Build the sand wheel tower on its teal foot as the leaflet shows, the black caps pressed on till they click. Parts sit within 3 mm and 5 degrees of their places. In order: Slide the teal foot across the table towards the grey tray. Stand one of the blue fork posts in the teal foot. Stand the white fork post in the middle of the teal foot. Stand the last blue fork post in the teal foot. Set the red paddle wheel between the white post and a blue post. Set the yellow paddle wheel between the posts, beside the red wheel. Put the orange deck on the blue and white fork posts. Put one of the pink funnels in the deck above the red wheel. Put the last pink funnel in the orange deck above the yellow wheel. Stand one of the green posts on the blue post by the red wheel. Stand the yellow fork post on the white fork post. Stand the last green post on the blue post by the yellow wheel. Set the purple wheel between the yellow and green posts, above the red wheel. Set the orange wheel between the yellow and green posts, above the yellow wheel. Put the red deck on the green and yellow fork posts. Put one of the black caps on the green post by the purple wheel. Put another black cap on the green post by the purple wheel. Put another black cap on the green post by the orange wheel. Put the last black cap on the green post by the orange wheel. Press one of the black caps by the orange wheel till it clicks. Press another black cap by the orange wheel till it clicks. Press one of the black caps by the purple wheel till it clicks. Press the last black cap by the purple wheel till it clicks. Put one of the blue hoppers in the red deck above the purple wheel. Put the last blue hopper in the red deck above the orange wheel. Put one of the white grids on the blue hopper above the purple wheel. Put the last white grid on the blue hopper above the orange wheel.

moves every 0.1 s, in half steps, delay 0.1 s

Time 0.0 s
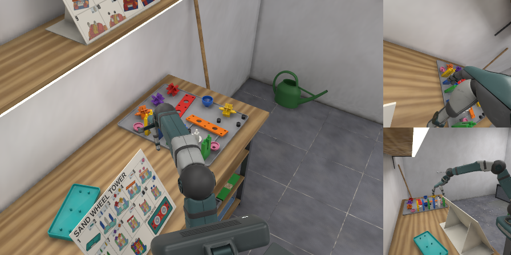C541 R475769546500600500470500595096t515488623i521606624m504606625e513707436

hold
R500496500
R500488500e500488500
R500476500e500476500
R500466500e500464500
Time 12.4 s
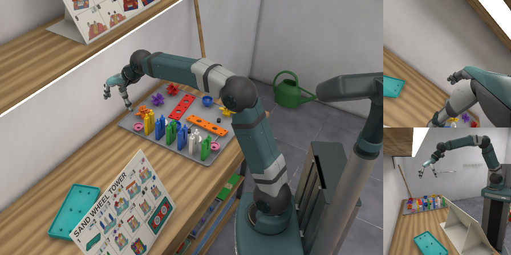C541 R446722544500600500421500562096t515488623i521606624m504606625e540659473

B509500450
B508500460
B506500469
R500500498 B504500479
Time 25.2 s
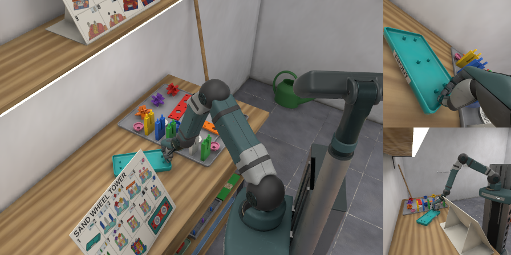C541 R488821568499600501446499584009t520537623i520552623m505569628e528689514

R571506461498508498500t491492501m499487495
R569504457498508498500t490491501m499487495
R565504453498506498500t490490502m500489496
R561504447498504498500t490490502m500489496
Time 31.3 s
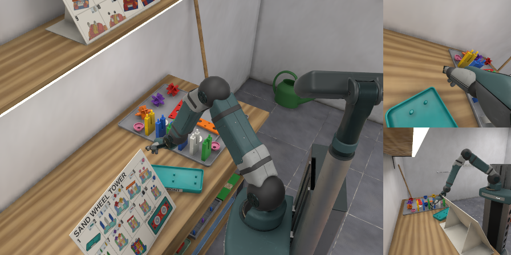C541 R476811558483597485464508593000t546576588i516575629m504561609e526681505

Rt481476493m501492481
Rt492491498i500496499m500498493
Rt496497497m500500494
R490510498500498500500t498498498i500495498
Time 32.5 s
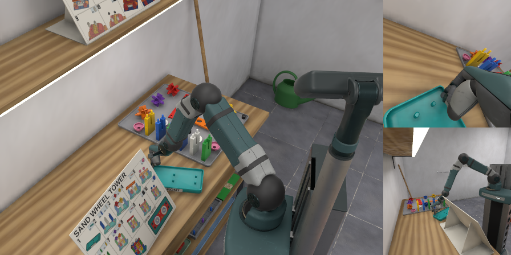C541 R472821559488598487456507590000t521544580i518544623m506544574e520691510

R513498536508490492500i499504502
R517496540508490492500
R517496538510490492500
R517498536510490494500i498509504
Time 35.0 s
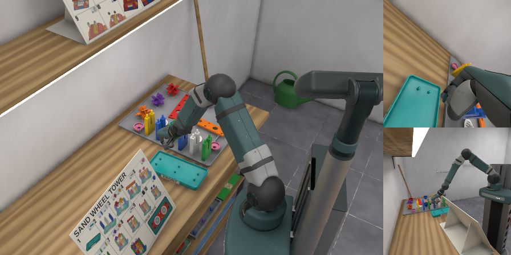C541 R484806571506600505436500577000t521544580i517547624m506544574e530681507

R500478500
R500458500
R502440502
R504434510
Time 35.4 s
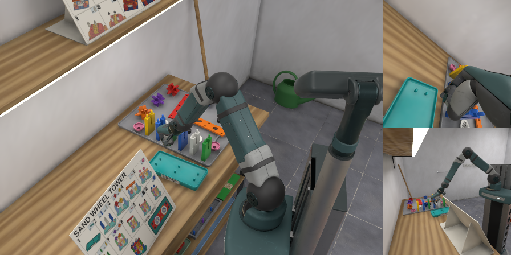C541 R484801571506600505436500577000t521544580i517547624m506544574e531678505

R515448534502504498500
R529470560502508498500
R541486579502510498500
R550494591504512498500
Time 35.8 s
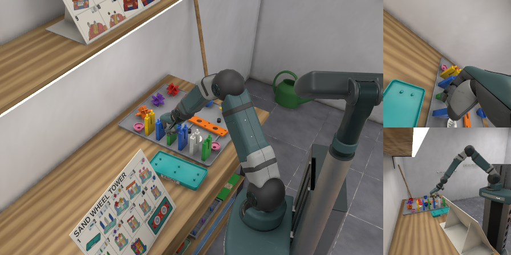C541 R488791579507600506439500579000t521544580i517547624m506544574e536674503

R556496593506512500500
R560496591506512498500
R565496589504512498500
R569496587504512498500
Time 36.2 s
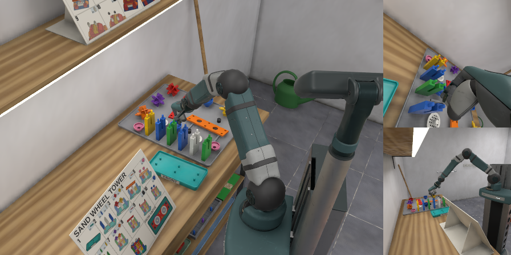C541 R502790601510599508447498585000t521544580i517547624m506544574e541680513

R571496583506512498500
R573496579506512498500
R577494577506512498500
R579494575504512498500
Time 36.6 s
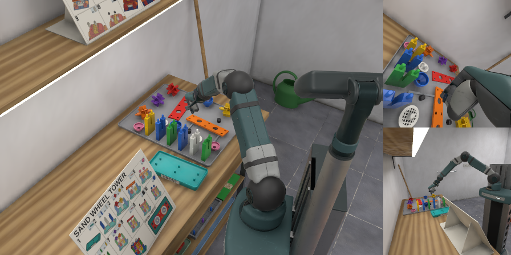C541 R515789616511599510453496588000t521544580i517547624m506544574e545685518

R581496573504512498500
R583498569504510496500
R587496567504510496500
R589496563504512498500
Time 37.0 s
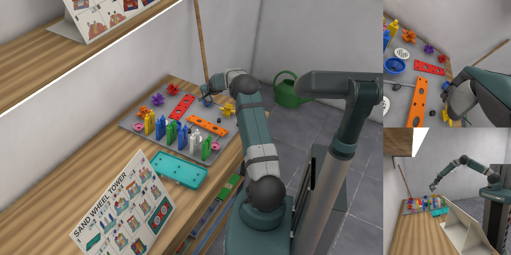C541 R532788631514598511461495592000t521544580i517547624m506544574e552692525

R587496557504510498500
R581496551504510496500
R565496539504508498500
R546498525
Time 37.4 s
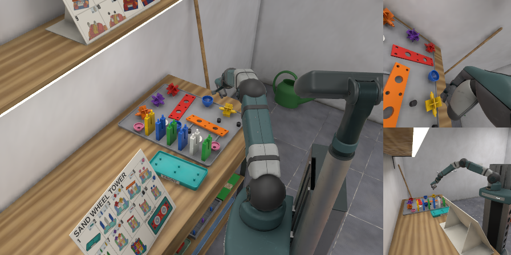C541 R549788643517598512468494595000t521544580i517547624m506544574e559700530

R526498514502502498500
hold
hold
hold
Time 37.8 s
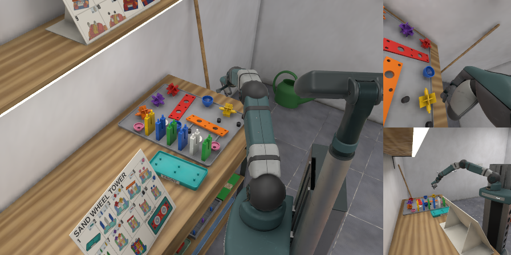C541 R554787646518598513469493595000t521544580i517547624m506544574e562702532

Rt500500502i499504501m500500501
Rt499499515i498518504m499501511
Rt497483537i500539504m498514534
Rt495455541i501550500m498537546
Rt495449527i504542497m499557538
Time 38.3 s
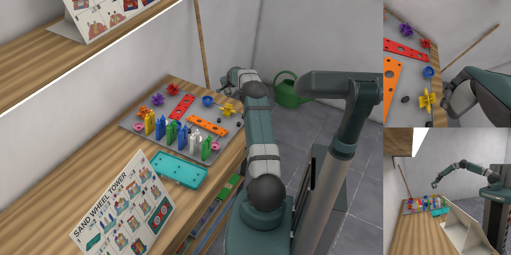C541 R554787646518598513469493595007t519538607i516570629m505549598e562702532

Rt497461508i504524496m500543517
Rt499480498i503514496m500528503
Ri502506498m500512499
hold
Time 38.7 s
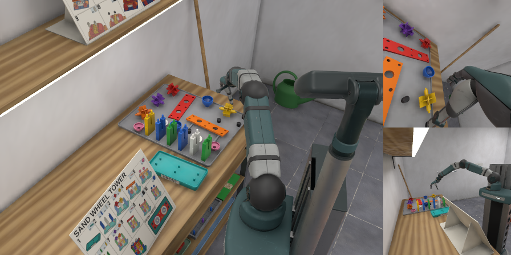C541 R554787646518598513469493595096t515490624i521603625m504601626e562702532

Rm500503500
B495500507
B487500518
B477499532
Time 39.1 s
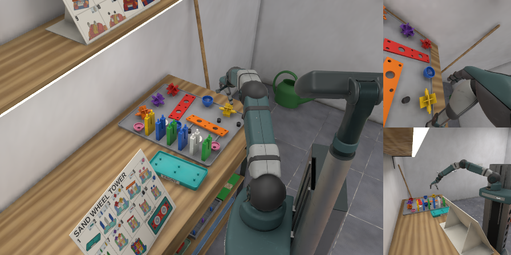C541 R552788645518598513468493595096t515488623i521606624m504606625e562702531

R500498498 B469499544
B462498554
B456498562
R500500500 B451497569
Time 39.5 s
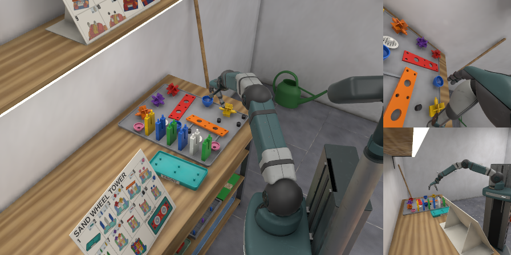C541 R539787637516598515455493589096t515488623i521606624m504606626e564702526

R500500498 B447496574
B445496578
R500500500500500500500 B445496577
B446496576
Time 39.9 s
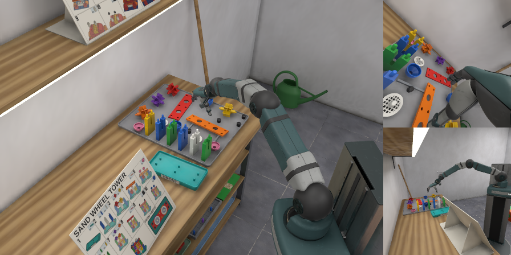C541 R521787619512598518437493577096t515488623i521606624m504606626e569702518

B447496574
B451497568
B457497560
B463498552
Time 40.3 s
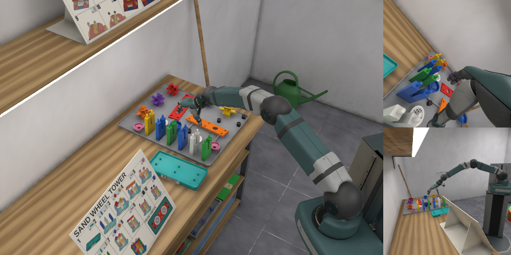C541 R508787600508598520422493562096t515488623i521606624m504606626e577702511

B470498542
R502500501 B478499530
B487499518
R499500502
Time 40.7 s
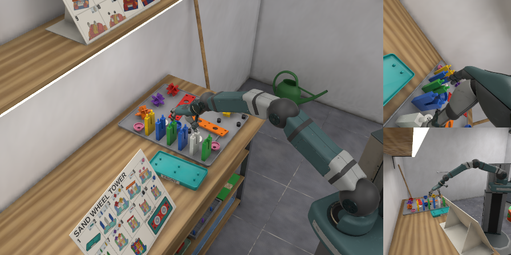C541 R503787589505598521415493552096t515488623i521606624m504606626e582702507

R499500502
hold
hold
hold
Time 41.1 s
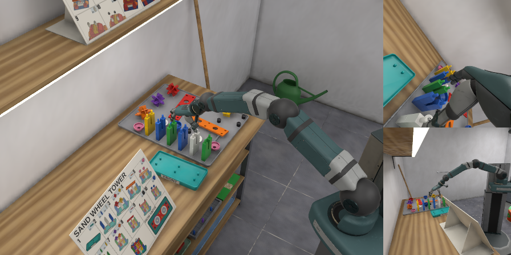C541 R503787589505598521415493552096t515488623i521606624m504606626e583702507

B500500500
hold
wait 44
R499500502t500502501i500499501m500499500
R492500506t500517502i500484502m500488500
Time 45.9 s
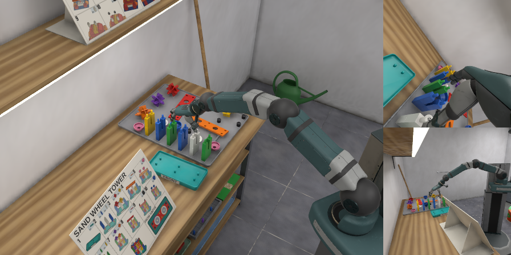C541 R503787589505598521415493552096t515488623i521606624m504606626e583703507

R484502510503498500500i500484501
R484506510t500513500m500489500
R489510507t500508499i500492499m500489500
R495508503t500510500i500488500m500488500
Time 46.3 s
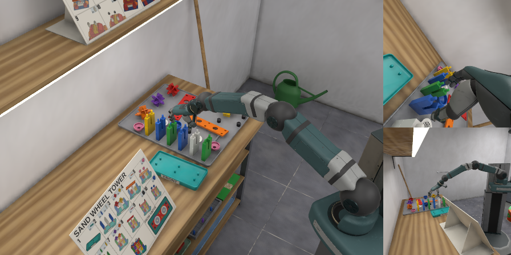C541 R500789591505597522414493551070t515506624i521589625m504592626e581707508

R499506502t500514500i500487500m500488500
Rt500512500i500488500m500488500
R500502500t500510500i500495500m500488500
Rt500502500i500495500m500494500
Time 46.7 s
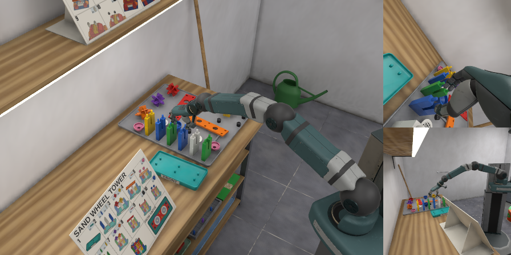C541 R500789591505597522414493551043t515518625i521575625m504578626e581708509

Rt500502500i500496500m500494500
Ri500498500m500498500
Rt501511498i500493499m500495499
R500502500t500504499i500497499m500498499
